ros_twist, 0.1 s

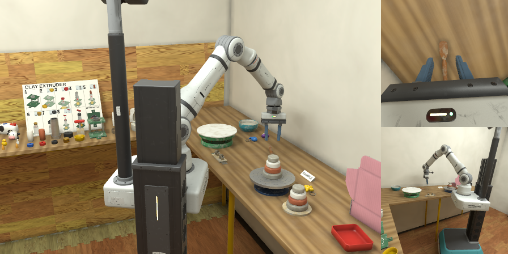R 469 -393 857, -16 -1 -99, -9 100 1, 46. Base. Camera -1330 -306 1514, 93 16 -32, 17 -99 -1

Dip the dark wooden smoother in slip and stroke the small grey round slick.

twist: {linear: {x: 0.152, y: 0.000, z: -0.084}, angular: {x: 0.04, y: 0.03, z: -0.11}}
gripper: {position: 0.046}
cmd_vel: {linear: {x: 0.000, y: 0.000}, angular: {z: 0.00}}
